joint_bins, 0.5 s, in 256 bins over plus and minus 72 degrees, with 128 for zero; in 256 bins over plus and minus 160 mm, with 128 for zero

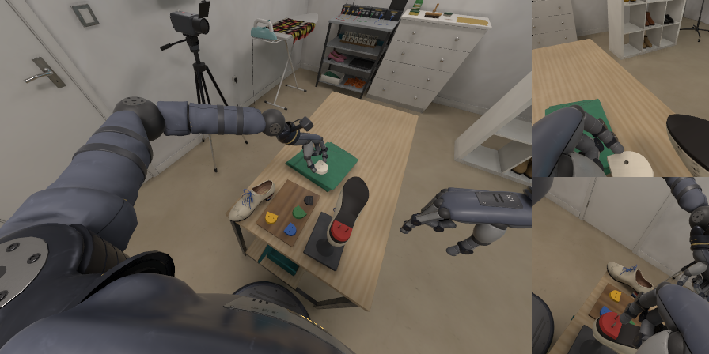R joints 112 84 -104 128 127 -70 -36, 330 -240 382, -17 4 -98, 20 98 1, 44, tips 15 6 125, 15 87 126, 6 44 74, -10 40 66, -22 39 60. L joints 84 34 -98 93 93 -29 39, 556 -18 281, -27 -52 -81, -89 46 0, 29, tips 15 -16 124, 14 -75 125, 6 -45 63, -11 -43 56, -22 -41 51. Torso joints 724. Camera 121 24 728, 58 20 -79, 32 -95 0

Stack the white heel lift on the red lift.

128 128 128 128 128 128 128 116 128 128 128 128 128 128 128 128 128 128 128 128 128 128 128 122 116 146 112 162 99 74 36 127 128 128 128 128 128 128 128 128 128 128 128 128 128 128 128
